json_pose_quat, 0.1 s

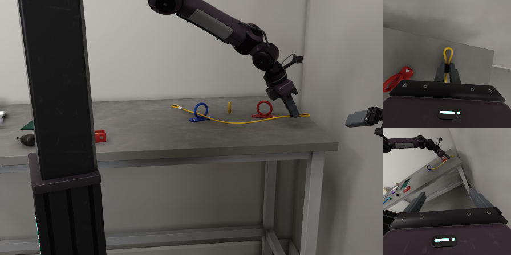R 377 -280 193, 28 90 -34, 83 -40 -40, 110. L 625 303 50, 48 -9 -87, -19 -98 0, 12. Base. Camera -165 -763 421, 36 88 -31, 92 -38 -1
{"right": {"position": [0.377, -0.280, 0.193], "rotation": [0.433, -0.748, -0.333, -0.378], "gripper": 0.110}, "left": {"position": [0.625, 0.303, 0.050], "rotation": [0.025, 0.963, -0.092, 0.251], "gripper": 0.012}, "base": [0.000, 0.000, 0.000]}

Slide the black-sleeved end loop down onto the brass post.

{"left": {"position": [0.623, 0.268, 0.083], "rotation": [0.014, 0.968, -0.050, 0.246], "gripper": 0.000}}
